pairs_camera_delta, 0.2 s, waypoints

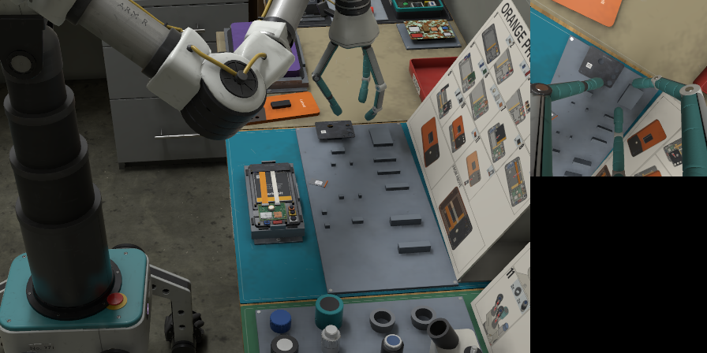R 166 -126 1602, 10 77 63, 99 -14 2, 51, tips 0 -33 199, 26 15 198, -28 16 198. Base. Camera 958, 0 -78 -62

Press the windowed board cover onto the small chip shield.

position x=-22 y=+0 z=+2 rotation rx=-0.5 ry=-1.0 rz=+2.1 grip=+2 thumb thumb_x=+0 thumb_y=-3 thumb_z=+1 index index_x=+5 index_y=+3 index_z=+1 middle middle_x=-4 middle_y=+2 middle_z=+1 | base forward=+0 left=+0 turn_left=+0.0
